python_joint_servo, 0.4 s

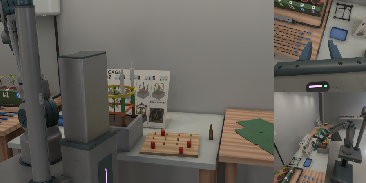R joints 16 14 -22 87 -11 48 29, 517 -377 1162, 29 -50 -82, -87 -50 0, 42. Torso joints 461. Base. Camera -779 848 1367, 45 -86 -24, -89 -46 -3
arm.servo_j([0.281, 0.247, -0.392, 1.524, -0.188, 0.832, 0.498])
arm.gripper.move(0.042)
torso.move(0.461)
base.move(0.000, 0.000, 0.000)

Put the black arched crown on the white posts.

arm.servo_j([0.282, 0.244, -0.392, 1.524, -0.188, 0.833, 0.497])
base.move(0.107, -0.010, -0.190)
